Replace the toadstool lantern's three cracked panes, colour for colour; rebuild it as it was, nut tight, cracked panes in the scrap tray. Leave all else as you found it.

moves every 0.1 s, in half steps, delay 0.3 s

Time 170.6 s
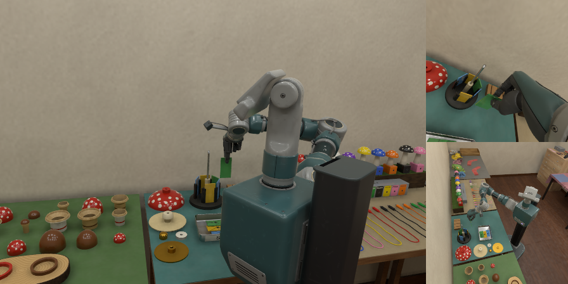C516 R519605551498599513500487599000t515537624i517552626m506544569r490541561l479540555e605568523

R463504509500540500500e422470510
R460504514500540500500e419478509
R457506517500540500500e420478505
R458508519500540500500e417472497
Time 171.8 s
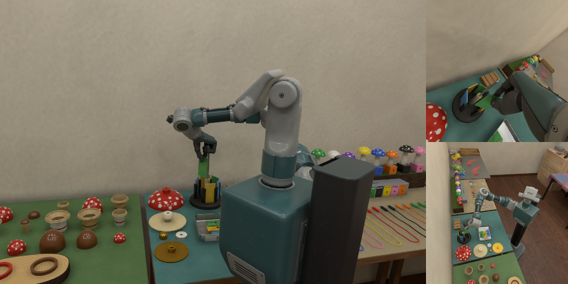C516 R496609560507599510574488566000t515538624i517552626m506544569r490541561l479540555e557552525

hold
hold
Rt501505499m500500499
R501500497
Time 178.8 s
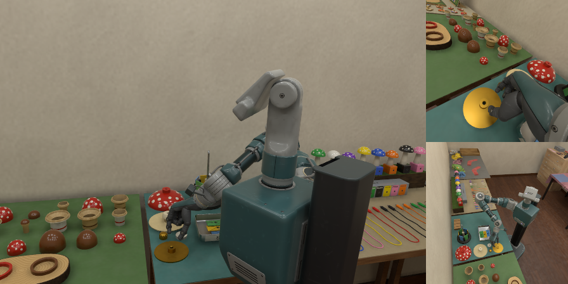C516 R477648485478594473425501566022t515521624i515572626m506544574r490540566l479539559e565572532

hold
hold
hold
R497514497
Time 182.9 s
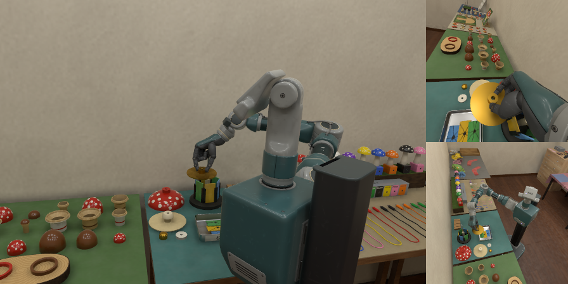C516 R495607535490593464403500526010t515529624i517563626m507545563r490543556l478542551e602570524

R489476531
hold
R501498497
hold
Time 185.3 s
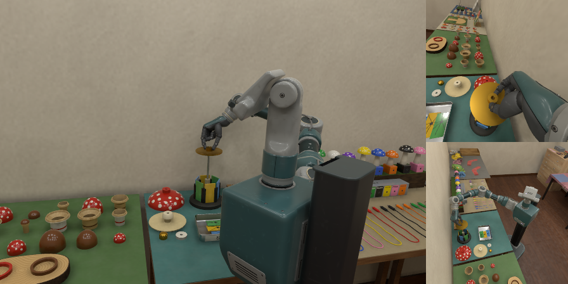C516 R502599571491592461403501526010t516529624i517563626m507545563r490543556l478542551e588569529

R500564496e502520504
R500564496e500522504
R500564496e498524505
R500556496e499520503
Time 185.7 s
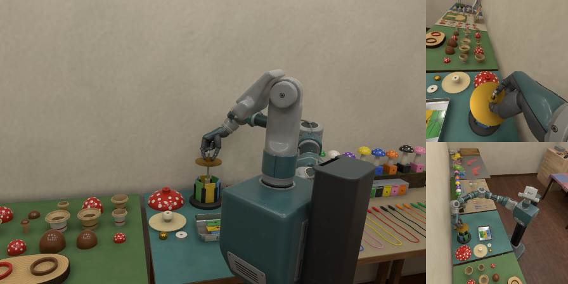C516 R502613571491592461403501526010t516529624i517563626m507545563r490543556l478542551e590573530

R500546496t502513496i501488496e497518503
R500530496t501504499i500496499e495514504
R501516497t500499500i500501500e496506502
Rt500498500
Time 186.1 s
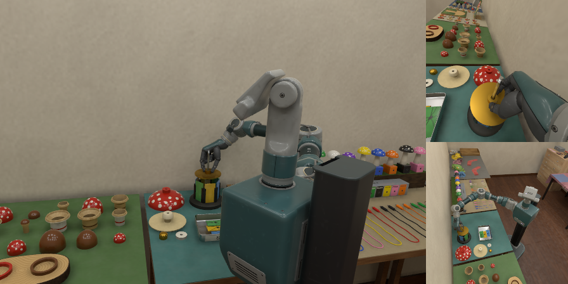C516 R502626571491592461403501526010t516529624i516563626m507545563r490543556l478542551e590577530

Rt500498500i500501500
Rt500498500i500502500
Rt500495500i500506500m500499502r500499501l500499501
Ri500509500m500499505r500499504
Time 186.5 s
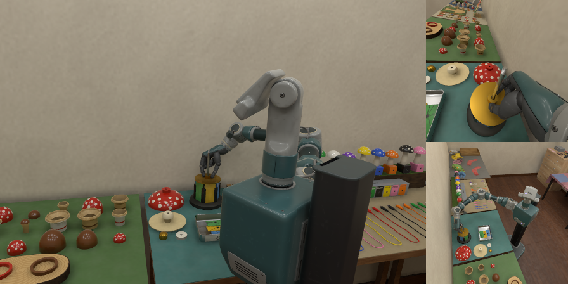C516 R502630571490592461403501526013t516527624i516565626m507545563r490543556l478542551e590578530

Rt499496500i499509499m500500506l500498505
Rt499500500i499504499m500500506r500499507l500499503
R500484496t499495500i499506499m500500506l501499505
R500464496t499488500i499508500m499499505r500499505l501499504
R498438496t500490500i500507501r500500502l501499504
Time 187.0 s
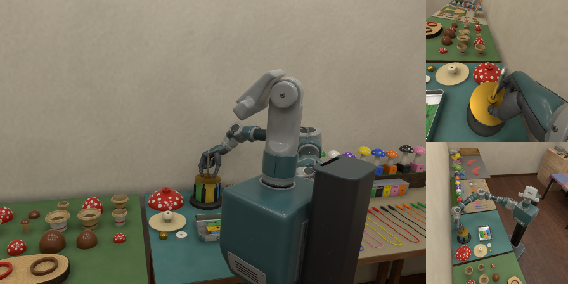C516 R502630571490592461403501526020t516523624i516571626m507544566r490541559l478541552e590578530

R498422496i500503501r500500501l500500502
R498408496t500499500
R501406497e491466495
R501406497
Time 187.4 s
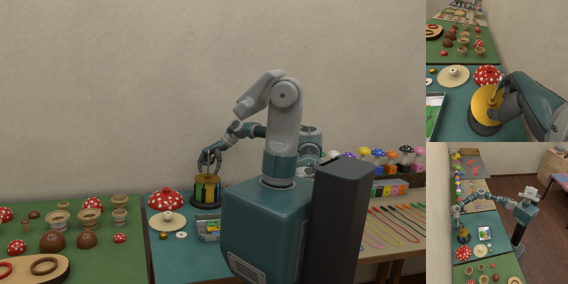C516 R502624571491592461403501526034t515513624i515581625m506544574r490540566l479539559e591577530

R498408496
R490430485500504500500
R480462472500512500500
R467506451502520499500
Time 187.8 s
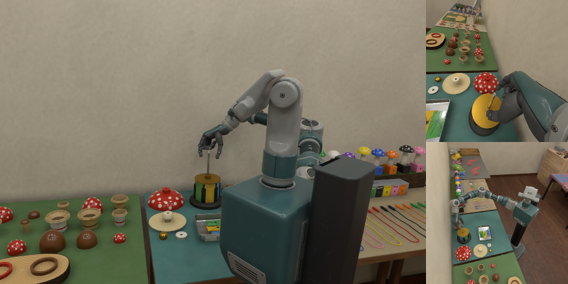C516 R502606571490592461403501526036t515512624i515581626m506544574r490540566l479539559e589570529

R457540436502526499500e535502490
R451562427500528500500e531506492
R450568425501528502500e521502494
R448568426503530501500
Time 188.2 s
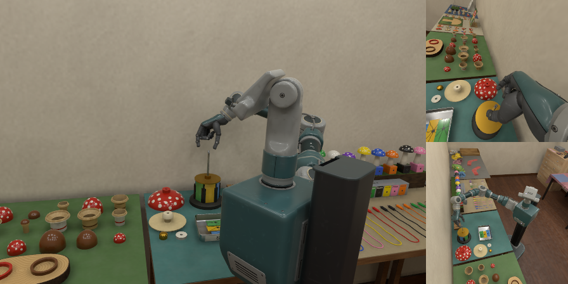C516 R499597568488592462405501531036t515512624i515581626m506544574r490540566l479539559e591567528

R448566426502530499500e498502501
R448566426500530500500e483504507
R450568425500530500500e472510511
R448566426501530502500
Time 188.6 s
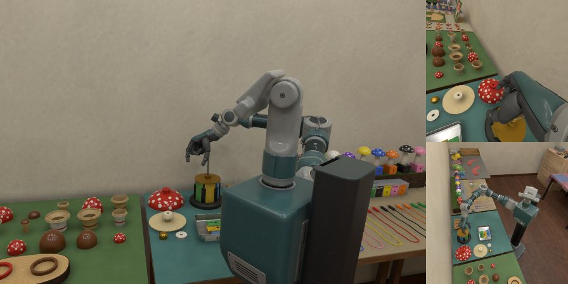C516 R488611553481592467414501551035t515512624i515581626m506544574r490540566l479539559e595567526

R448566426500530500500
R449566428500530500500
R452568431502530499500
R464564448501524502500
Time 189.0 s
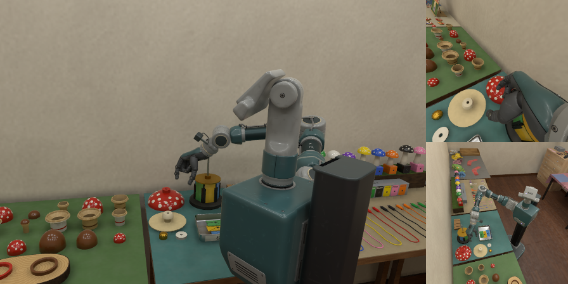C516 R477625538475593472426501568035t515512624i515581626m506544574r490540566l479539559e590568528

R476556469501514502500
R493538488
R498516494
hold
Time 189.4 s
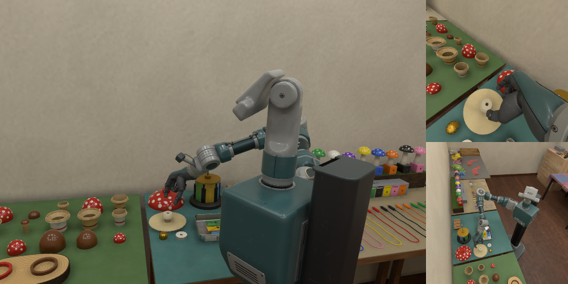C516 R468637527471593477439501579035t515512624i515581626m506544574r490540566l479539559e576569531

hold
hold
hold
R500514500t500501500i500499500e494504500
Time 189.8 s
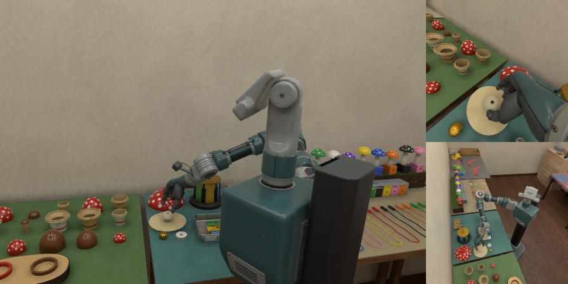C516 R467644524469593478442500582035t515512624i515581626m506544574r490540566l479539559e573572532

R502530499t500505500i500495500e494510502
R502540499
R502538499t500505500i500495500
R499526498t500504500i500494500
R500514496t500504500i500494500
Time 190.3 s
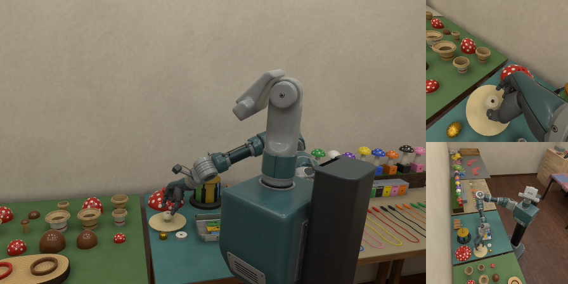C516 R467648524469593478442500582032t515515624i515579626m506544574r490540566l479539559e572573532

R500504496t500504500i500494500
R501502497t500504500i500494500
Rt500503499i500496499
Rt500507499i501492498m500500498r500500498l500500498
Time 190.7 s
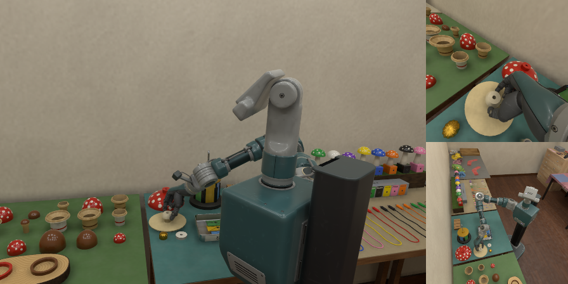C516 R466652525469593478442500582025t515519625i515573626m506543574r490540566l479539559e571576533

Rt500512498i501488497m501500497r500500497l501500497
hold
Rt500513498i501488498m500500497r500500497l501501497
R499498498m500500497r500500497
R499496498m500500497l500500498
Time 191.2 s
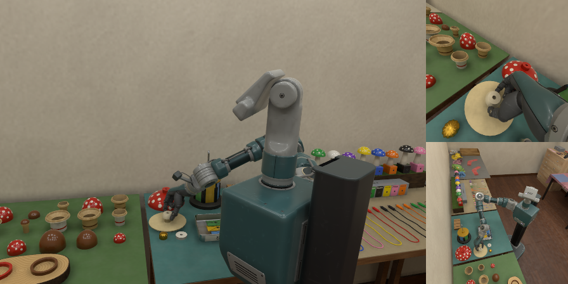C516 R467653525469593478442500582022t515520624i515570625m506544571r490540563l479539557e571577533

R499494498m500500497r500500497l500500498
R500490496
R500484496m500500497r500501497l500501498
R501476497
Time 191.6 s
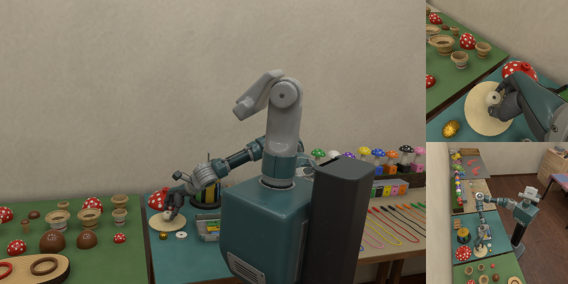C516 R467652525469593478442500582022t515520625i515571626m507544568r490540560l479540554e571576533

R502452504e513472495
R505428513m500501498r499501499l500501499e522458491
R511412532500490500500
R517412553500478500500e553472487
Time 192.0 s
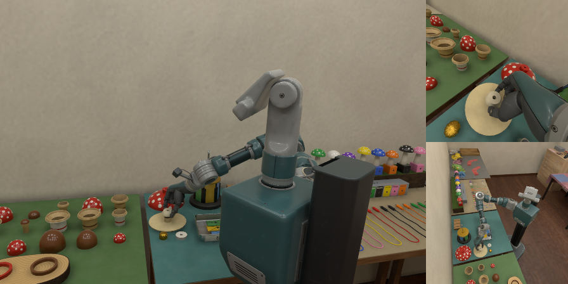C516 R467649525469593478442500582022t515520625i515571626m506544565r491541557l479541552e572575533

R521414573500472500500t501512498r500501499e556494490
R523418579502470499500
R524420581502470499500
R526422580502470499500
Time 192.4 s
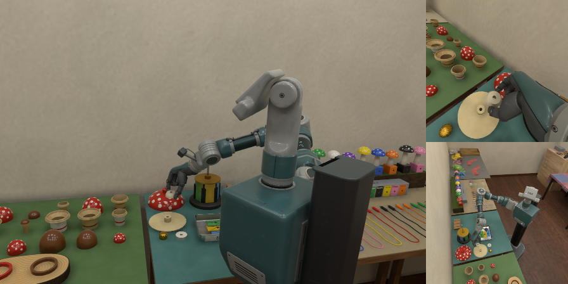C516 R469632533472593475435500576022t515520625i515571626m506545563r490542557l478542551e579567530

R531424580500468500500
R534428579500466500500
R541432579500466500500
R549438577502464499500
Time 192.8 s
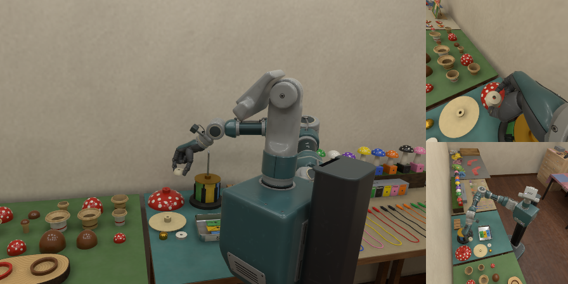C516 R475616550477593470421500561022t515520625i515570626m506545563r490542556l478542551e586568529

R561446575502466499500e474500504
R568456567502470499500e474498504
R567472553500478500500e480500504
R555486534500484500500e488504503
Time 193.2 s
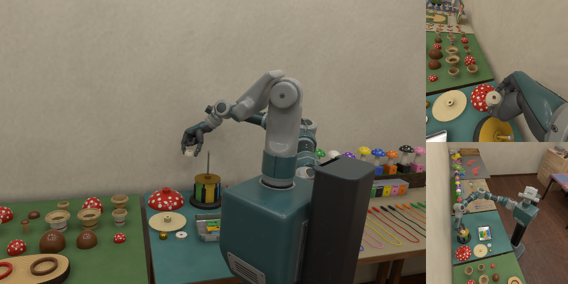C516 R482604564484593466410500544022t515520625i515570626m506545563r490542556l478542551e584570530

R532494515502490499500
R514498503502496499500
hold
hold
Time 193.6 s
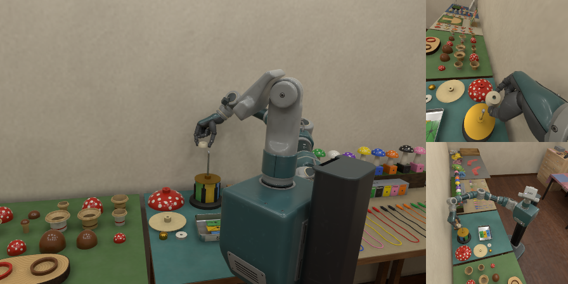C516 R496597576490592463404500527022t515520625i515570626m506545563r490542556l478542551e580570531

R498498496
R503498490
R511498480
R519498473
R520498470
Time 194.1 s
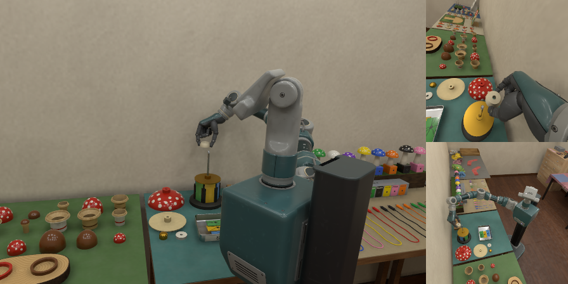C516 R497598577490593464403500526022t515520625i515570626m506545563r490542556l478542551e580570531

R515500474
R510506483
R504514490
R502520495
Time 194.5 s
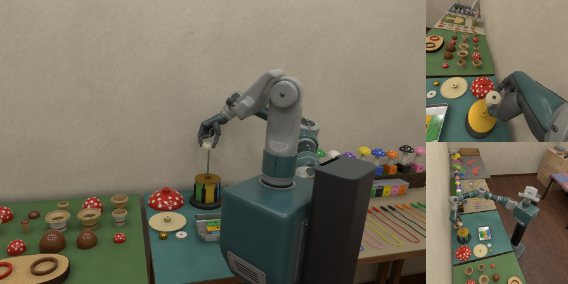C516 R500598573490593464403500526022t515520625i515570626m506545563r490542556l478542551e586571530

R500516496
hold
hold
hold
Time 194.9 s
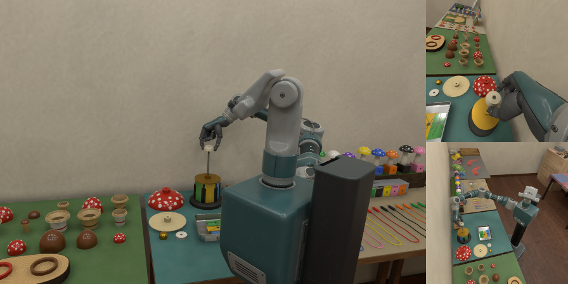C516 R501600571490593464403500526022t515520625i515570626m506545563r490542556l478542551e590573530

hold
R501522497
R500544496
R500564496e507518501
R500566496
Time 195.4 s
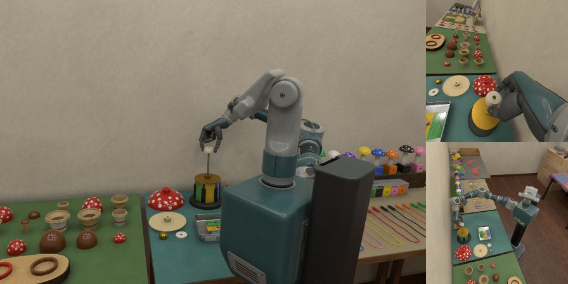C516 R501601571490593464403500526022t515520625i515570626m506545563r490542556l478542551e590573530

R500568496
R500568496
R500562496
R501552497t501509498i501491498
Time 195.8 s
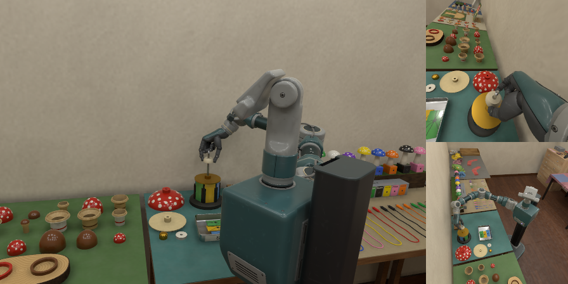C516 R501614570490593464403500526022t515520625i515570626m506545563r490542556l478542551e591576530

R500534496t500503500i500497500
R500516496t500499500i500501500
R498504496t500499500i500501500
Rt500498500i500501500
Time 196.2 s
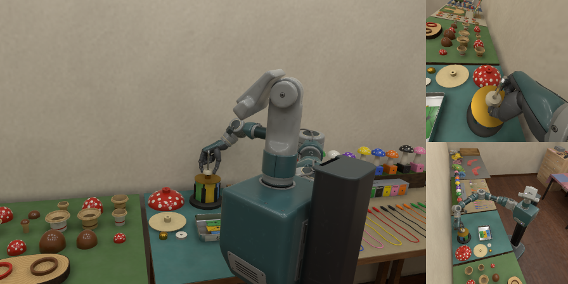C516 R501626570490593464403500526022t515520624i515571626m506545563r490542556l478542551e592581530

Rt500498500i500502500
R501498497t500494500i500507500m500500502r500499501l500499501
Rt500493500i500509500m500499506r500497503l500498504
Rt500495500m500500506r500498506l500499503
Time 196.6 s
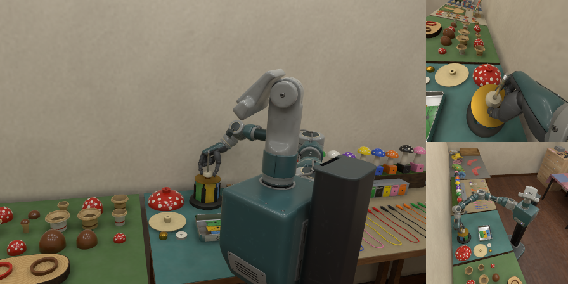C516 R501628570490593464403500526026t515518625i515573626m506545563r490542556l478542551e592582530

Rt500498500m500500506l501499505
R500480496m500500505r500500503
R500458496m500499504r500500502l501499504e497482499
R498430496r500500502l500500502
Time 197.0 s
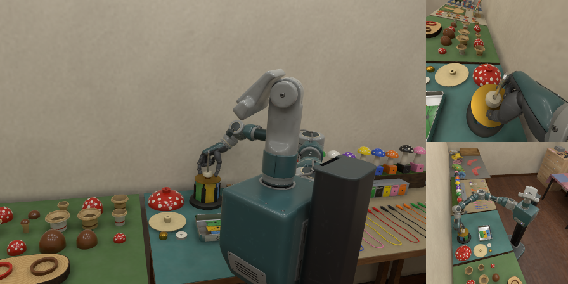C516 R501628570490593464403500526036t515512625i514581626m506544569r490540561l478540554e592582530

R498412496m500500502r500500502l500500502
R499402498i500499500r500500502
R501402497t500501500r500500502
R501416497e481468501
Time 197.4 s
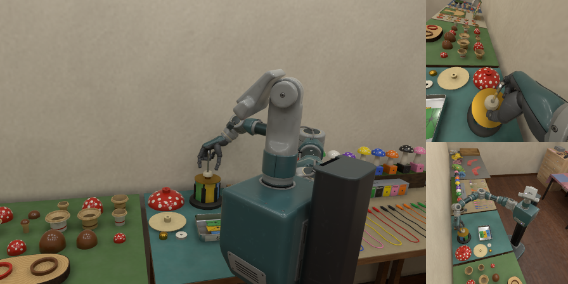C516 R501618570490593464403500526036t515512625i514582626m506543573r490540564l479539559e592579530

R498436496e481472501
R499462498
hold
R501496497
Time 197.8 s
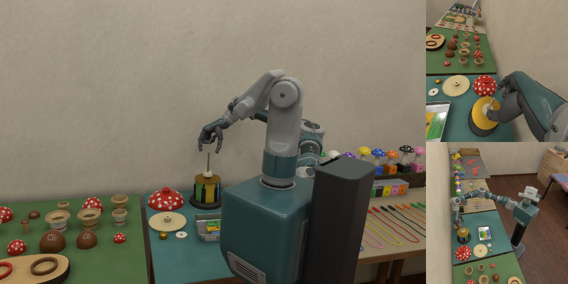C516 R501600570490593464403500526035t515512625i515581626m506544575r490540566l479539560e590573529

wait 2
Ri501501500
Rt500496501i502506501m499500508
Rt500487501i504515501m498510530
Rt500480499i506520499m499538546
Rt501481498i507517497m500559539
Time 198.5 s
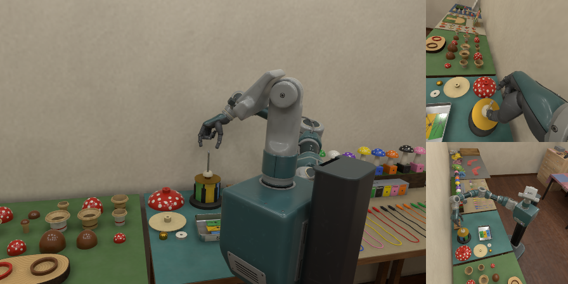C516 R501597570490593464403500526035t515512625i515581626m506544575r490540566l479539560e589571529

Rm502549519
Rm502528503
Rm501510499
hold
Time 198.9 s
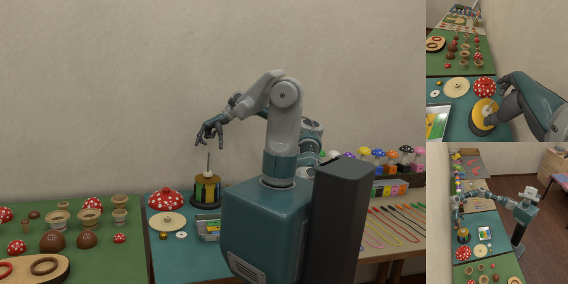C516 R501597571490593464403500526071t515496625i520600626m504566616r490540566l479539560e589571529

R495502489502502499500t499508501i500496501m500496500
R482508471504508498500t499514501i500490501m500489500
R466518449507512495500t500515501i500488501m500488500
R451532432509516494500t500512500i500488500m500488500
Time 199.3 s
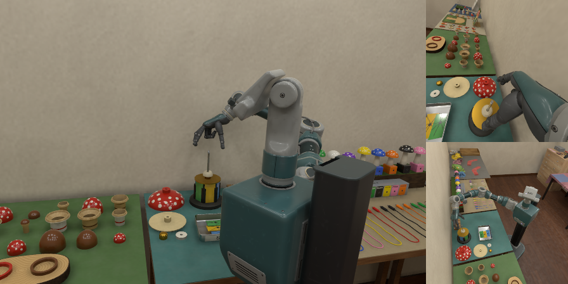C516 R501597571490593464403500526096t516489623i523606624m506606625r490540566l479539560e589571529

R446546425510522494500t500513500i500489500m500488500e515494494
R446556427512526493500t500514500i500489500m500488500
R452560429514530492500t500507500i500489500m500488500
R452568429513530490500t500504500i500489500m500489500
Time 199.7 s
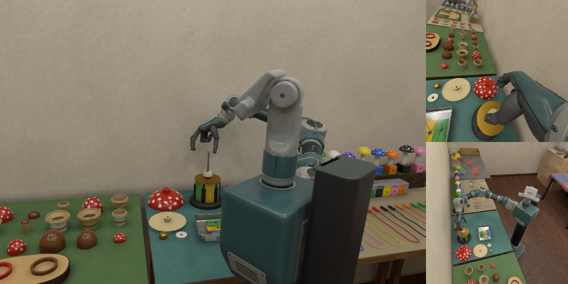C516 R495601563490594468406502533073t515505624i523592626m506593625r490540566l479539560e592571529

R451572432513530490500t500502500i500495500m500495500
R451576433513530490500i500496500m500496500
R452578435514530492500t500503500e437480509
R454580435512528493500i500497500e421484508
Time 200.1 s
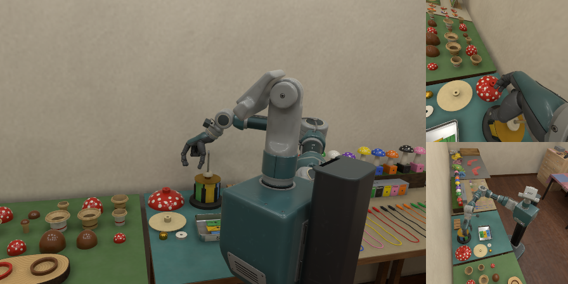C516 R486612551491597478413503549049t515516624i523580626m506579625r490540566l479539560e592569528

R455578436512528493500t500501500i500499500
R455580436511528491500t500501500
R457574442511526491500
R464562450510522494500
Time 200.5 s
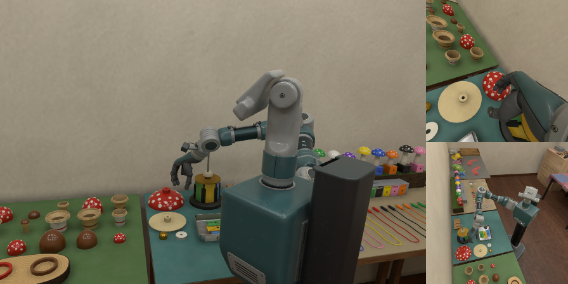C516 R476630537494599490427503568040t515519624i523574626m506574625r490540566l479539560e579565530

R475542465507516497500
R488520481504508498500
Re486496497
hold
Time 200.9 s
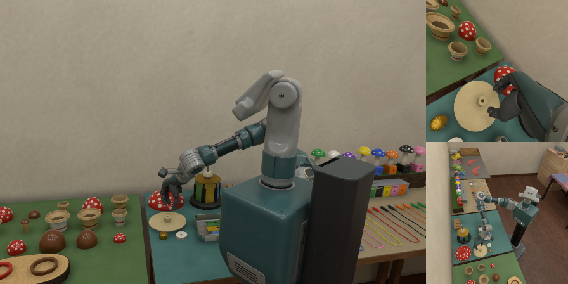C516 R467645526499600498440501580039t515520624i523573626m506574625r490540566l479539560e558567530

hold
R501512497
R502524499t500503500i500496500m500497500
R504532498t500505500i500494500m500495500
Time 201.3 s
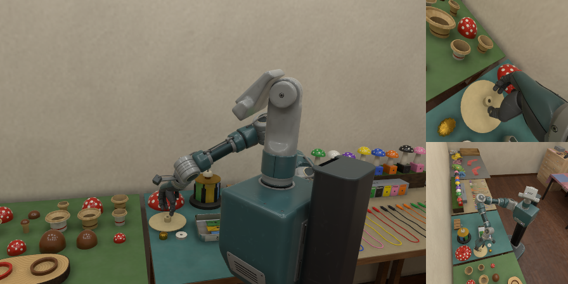C516 R466648524500600500443500582039t515520624i523573626m506574625r490540566l479539560e553567530

R501530497t500505500i500494500m500495500
R500522496t500505500i500494500m500495500
R500514496t500504500i500494500m500495500
Rt500504500i500494500m500495500
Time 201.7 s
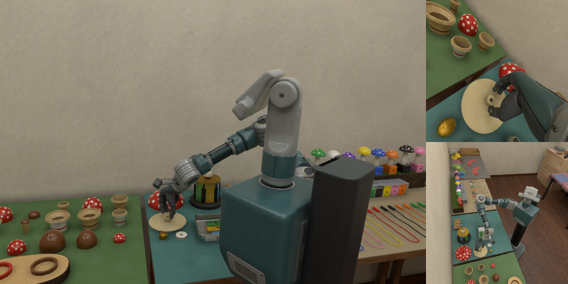C516 R466651524500600500442500582036t515521624i523571626m506572625r490540566l479539560e553570530

Rt500505500i500494500m500495500
R499498498t500500499i500499500m500495500
Rm500495500
Ri500500499m500494500
